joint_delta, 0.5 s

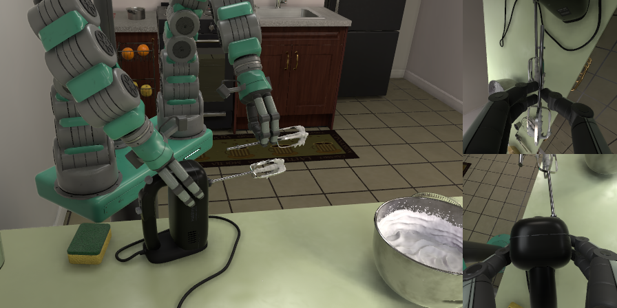R joints 39 2 0 27 35 24 -20, 477 -328 149, 29 46 -84, 85 -53 0, 72, tips 0 -44 145, 12 44 147, -12 45 146. L joints -45 3 8 24 -29 14 19, 564 -154 205, 49 -30 -82, -67 47 -58, 1, tips 0 9 144, 12 -9 146, -12 -8 146. Camera 925 -913 612, -45 76 -47, 85 52 3

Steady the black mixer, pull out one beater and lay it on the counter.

R500500500500500500500485t500530494i500477497m500476497 L416563547396512599305499t500486493i500512495m500511495
